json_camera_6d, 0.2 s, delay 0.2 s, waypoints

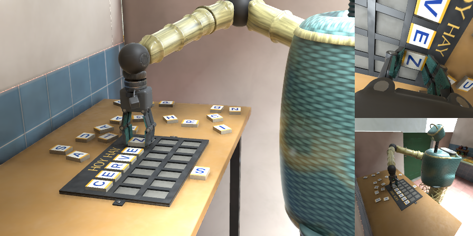R -113 55 1364, 3 95 31, -96 -6 27, 54. Base. Camera 508, -3 -95 -31
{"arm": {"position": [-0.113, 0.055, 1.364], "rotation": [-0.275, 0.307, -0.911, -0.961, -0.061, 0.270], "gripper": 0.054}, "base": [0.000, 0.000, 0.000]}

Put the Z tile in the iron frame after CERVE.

{"arm": {"position": [-0.112, 0.064, 1.368], "rotation": [-0.276, 0.307, -0.911, -0.961, -0.062, 0.270], "gripper": 0.048}, "base": [0.000, 0.000, -0.001]}
